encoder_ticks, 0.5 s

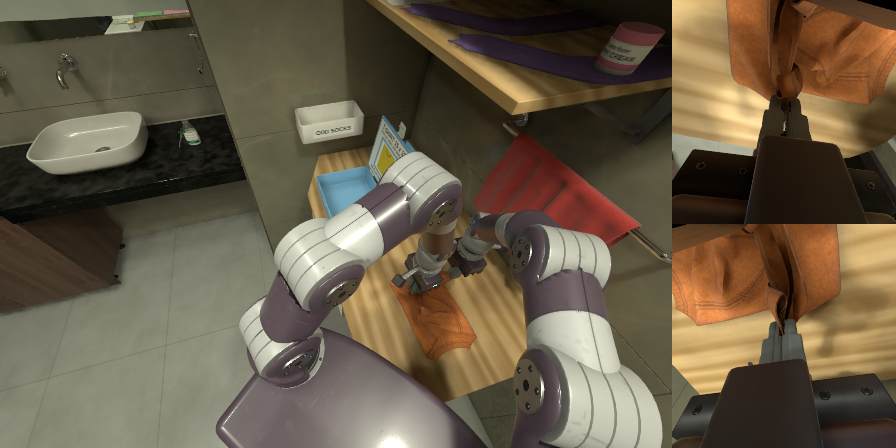R joints -20 49 22 68 0 41 -120, 515 -28 968, 0 0 -100, 64 77 0, 4. L joints -21 30 34 94 0 22 -14, 407 49 967, 1 0 -100, -58 -82 -1, 8. Torso joints 827. Base. Head 35 52. Camera 0 37 1696, 50 35 -79, 57 -82 0
1822,2609,2295,2824,2045,2514,684,4,1804,2389,2431,3117,2047,2298,1893,8,827,0,0,2048,2445,2641

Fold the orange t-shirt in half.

1822,2606,2296,2827,2046,2515,682,2,1801,2386,2433,3121,2045,2295,1897,8,827,-3,-5,2048,2445,2640
